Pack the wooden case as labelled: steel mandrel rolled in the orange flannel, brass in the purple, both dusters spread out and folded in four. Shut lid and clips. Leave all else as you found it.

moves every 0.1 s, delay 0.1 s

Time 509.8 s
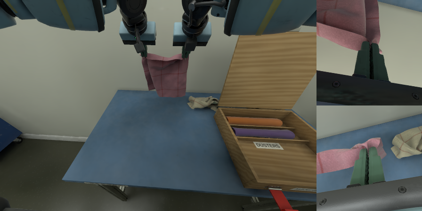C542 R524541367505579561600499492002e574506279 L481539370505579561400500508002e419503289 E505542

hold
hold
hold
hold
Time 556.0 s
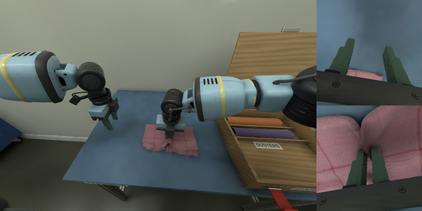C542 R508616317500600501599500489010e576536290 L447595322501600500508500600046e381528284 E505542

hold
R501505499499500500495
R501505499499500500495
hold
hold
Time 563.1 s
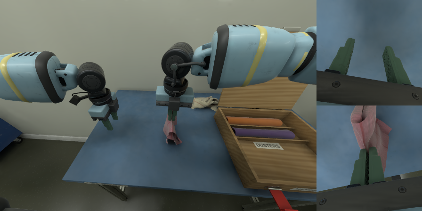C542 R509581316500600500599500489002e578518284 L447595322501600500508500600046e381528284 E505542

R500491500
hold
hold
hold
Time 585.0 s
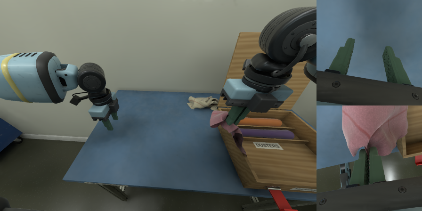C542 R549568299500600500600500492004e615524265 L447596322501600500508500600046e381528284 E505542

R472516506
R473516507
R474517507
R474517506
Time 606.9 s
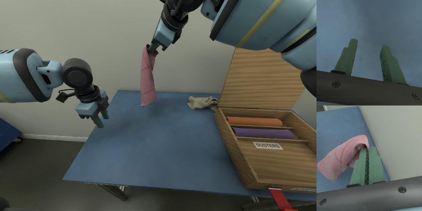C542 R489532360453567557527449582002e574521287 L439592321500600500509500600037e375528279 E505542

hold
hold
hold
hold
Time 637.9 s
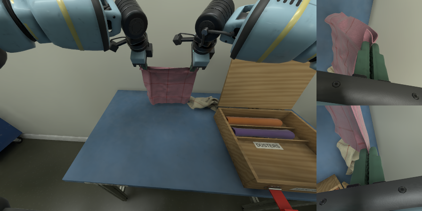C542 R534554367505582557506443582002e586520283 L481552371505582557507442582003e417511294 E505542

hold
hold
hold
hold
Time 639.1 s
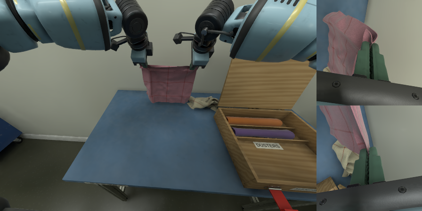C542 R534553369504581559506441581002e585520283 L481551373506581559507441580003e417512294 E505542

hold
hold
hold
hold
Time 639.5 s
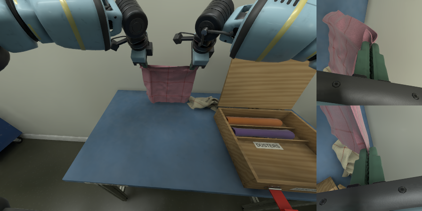C542 R534553369504581559506441581002e585520283 L481551373506581559507441580003e417512294 E505542

hold
hold
R500504497499501500500 L498504497499499500500
R499508493497501500500 L497508494497499501500
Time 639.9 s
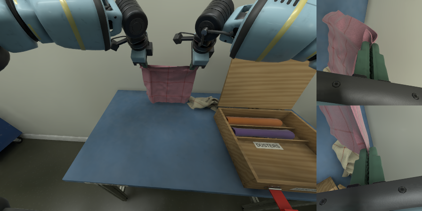C542 R534554369504581559506441581002e585520283 L481552373506581559507441580003e417512294 E505542

R498514489496501500500 L495514489496500501500
R498518485495501500500 L495518485495500501500
R498522481494501500500 L495522481494500501500
R499525476493501501500 L496524477493500501500
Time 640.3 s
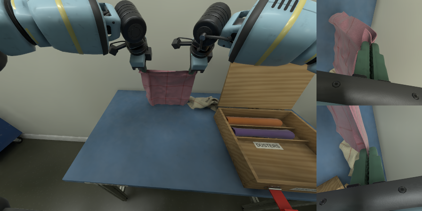C542 R533559363505584554506446584002e587522283 L480558368505584554507446584003e414513294 E505542

R500527473492501501500 L497526473492500500500
R500528471492501501500 L497527470492500500500e489504499
R499528470492501500500 L497528470492500501500e491503499
R499529470491500500500 L496528471492499501500e492505500
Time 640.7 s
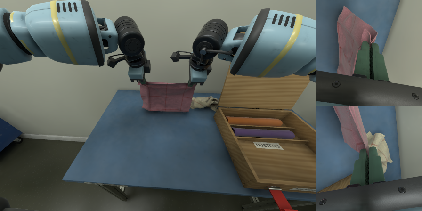C542 R532569354504589546507454588002e591524282 L479567358505589546507454588002e410515294 E505542

R499529471491501501500 L496528471491499501500e493507501
R499530472491501501500 L497529472491500501500e493508501
R499530472491501501500 L497529472491500501500
R499530472490501500500 L497530472491500502500
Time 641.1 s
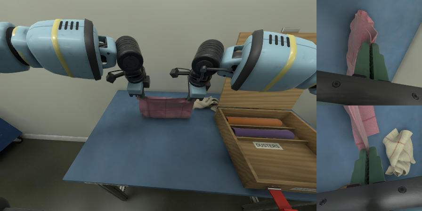C542 R531581342503593536507464593002e594528282 L478579346504593535507464593002e407518294 E505542

R499529473491500500500 L497529473491500502500
R499529473491501501500 L497529473491500501500
R499530472491501501500e505510500 L497529473491500501500e497509502
R499529472492501500500 L497528473492500501500
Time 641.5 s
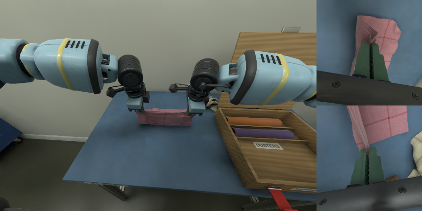C542 R530593331502597524508476597002e596534282 L477591335502597524508476597002e405523295 E505542

R499527473492500500500 L497527473492500501500
R499527474492501500500 L497526474492500501500
R499526475492501500500 L498525475492500501500
R500523476493501501500 L498523476493500501500
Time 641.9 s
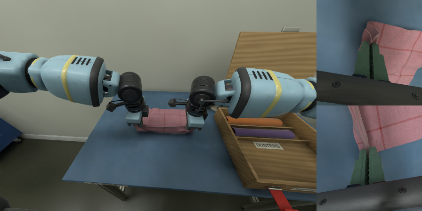C542 R529606319501599511508488599002e598539282 L476604323501599511508489599002e404528297 E505542

R500521478493500501500 L498520478494500500500
R500518480494500500500 L498517480494500500500e501507502
R499513483495501500500 L498513484495500501500
R500509487497501500500 L498509487497500501500
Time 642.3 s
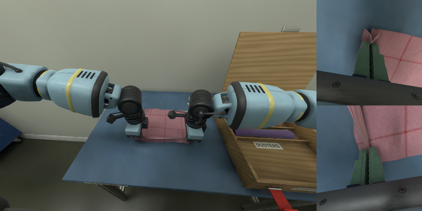C542 R529614310500600503508497600002e599544282 L475612314501600503508497600002e404532298 E505542

R501507490 L498506490498500500500
R501504492 L499503494
R501504495498500499500 L499502497
L499501499499500501500
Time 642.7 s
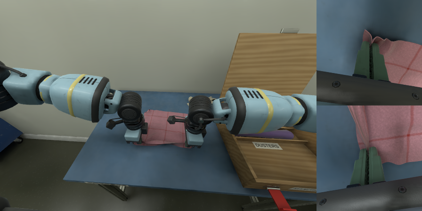C542 R528616307500600502508499600002e599545282 L475614311501600501508499600003e403533298 E505542

hold
hold
hold
R501504499 L499504500
R501505499 L499506500
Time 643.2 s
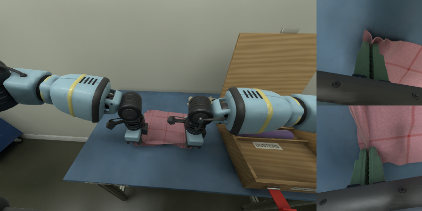C542 R528616307500600500508500600002e599545282 L475614311501600500508500600003e404533298 E505542

R501507498 L499506499
R501507498500501500510 L499505499500500501507
R501507496499501500507 L499504498
R501507495499501500513 L498503497500500500517
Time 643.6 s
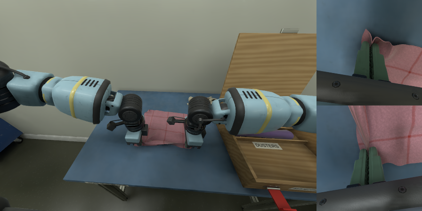C542 R528617307500600501508499600012e599545283 L475616311500600500508500600008e404534298 E505542

R501506494 L498502496
R501506492499500500518 L499502495499500501511
R501506491 L499502494499500501500
R501506492499500500511 L499502495500500500510
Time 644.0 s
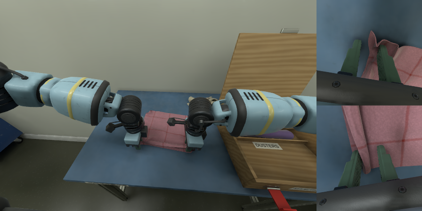C542 R528616305500600501508499600029e599545282 L475616309501600500509500600030e403534298 E505542

R500506492 L499502494
R500506492499501499504 L499502495500500501504
R501506493 L499502496499500501500
R501506495500500500500 L499502497
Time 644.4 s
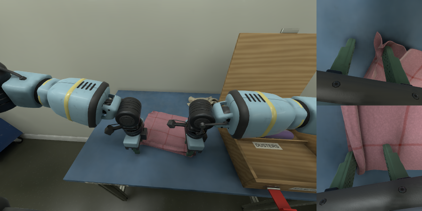C542 R528617303500600500508500600043e600545282 L474616306501600501509499600044e403534298 E505542

R501506496
hold
hold
hold
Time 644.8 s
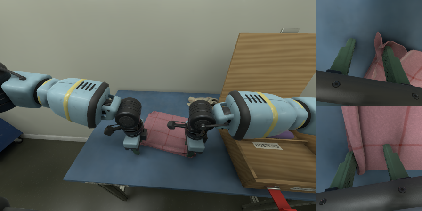C542 R528617302500600500508500600043e600545282 L474616306501600500509500600044e403534298 E505542

R501502498 L499498499
R501497498 L499493499e499492498
R500488499e501491499 L500485501
R500480500 L501479502
R500478505 L501478506
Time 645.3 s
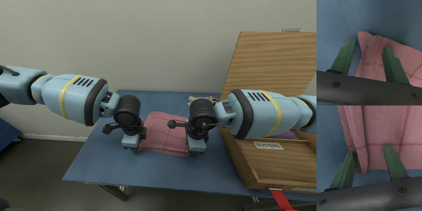C542 R528612301500600500508500600044e600541281 L474611305500600500509500600044e402529296 E505542

R501481510 L500481510
R501481517 L501482517
R501483519 L502484520
R501489517 L502488517
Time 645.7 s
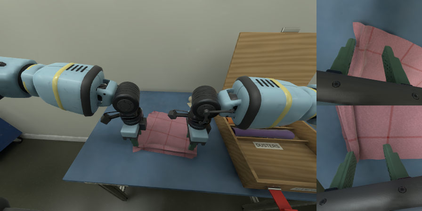C542 R529605306500600500508500600044e600539281 L474604310500600500509500600044e402527296 E505542

R501493512 L501493512
R501496506 L500497506
hold
hold
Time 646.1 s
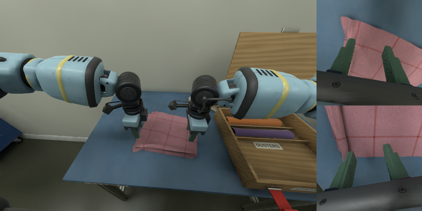C542 R529601311501600500508500600044e599538282 L475600315500600500509500600044e403527296 E505542

hold
R499505498499503500492 L506504500499502500492
R498510495498506501479 L512509500498504500478
R498517491497509501500 L518515499497507501500
R498521489496511501487 L521518498496510501485e524510510
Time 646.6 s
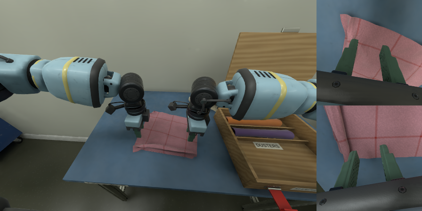C542 R529603310500600499513501599027e599539282 L477602315500600498512502599029e405528297 E505542

R498520491496511501500 L517519498496510500500e520510508
R499518495496509500500 L509518499497507500500
R500516498498505500500e497506502 L503516500
R500513500 L500514501500501500500
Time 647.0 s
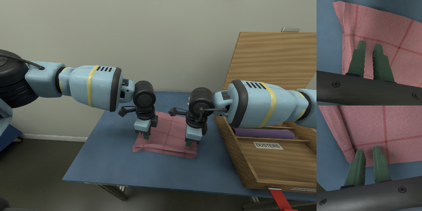C542 R528611306499600493528507596014e598543282 L484609314498600493524507597014e413532301 E505542

R500509500 L500511501500501500500
R500506500 L500507500
hold
L500501500
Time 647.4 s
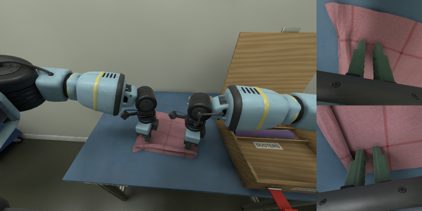C542 R528615306498600492529508595014e598545283 L484614315498600492526508596014e415535301 E505542

hold
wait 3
R500502500 L500501500
R500503500 L500503500
R500504500 L500504500
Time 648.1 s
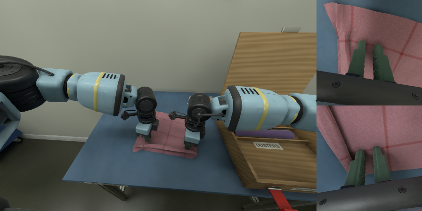C542 R528616307498600493529508595014e598545283 L484615315498600492526508596014e415536301 E505542

R500505500500500500506 L500503499500500500506
R500505498501500499500 L500502498501500500500
R499505496501500499516 L499501497502500499516
R499505495501500499500 L498502496502500499500
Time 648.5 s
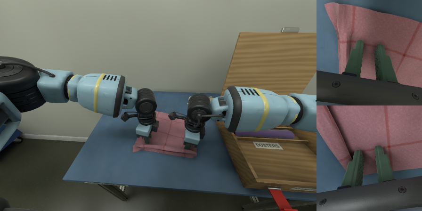C542 R528616306499600495529506596026e598545283 L484615314499600494526507596026e415536302 E505542

R499505495501500499510 L498502495502500500510
R499505493 L498501495
R499505493500500500510 L498501495501500500510
R499505493 L498501494
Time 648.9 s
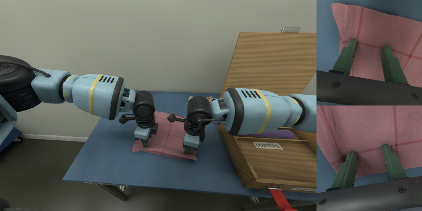C542 R527616304499600497529503596047e598545283 L484615312499600496526504597047e413535301 E505542

R499505494499500500510 L499501494500500500510
R499505493 L499501495
R499505493499500500510 L498501495500500500510
R499505492 L498501495
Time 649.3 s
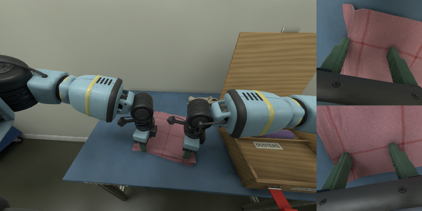C542 R526616301499600499529501596070e598545283 L483616309499600498526503597070e412535301 E505542

R499505493498500499510 L499501495500500500510
R499504493 L499501494
R499505493499500500512 L498501495500500500510
R499505492 L498501495
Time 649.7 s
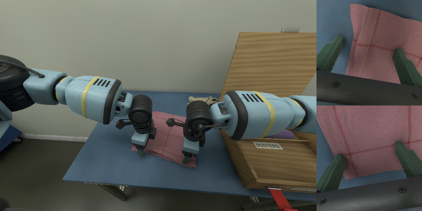C542 R525616299500600499529502596090e598545283 L482616307500600498526502597090e411534300 E505542

R499505493499500500510 L499501495499500500510e499496499
R499505493 L499501494
R499505494499500500508 L499501495500500500508
R499504493 L498501495
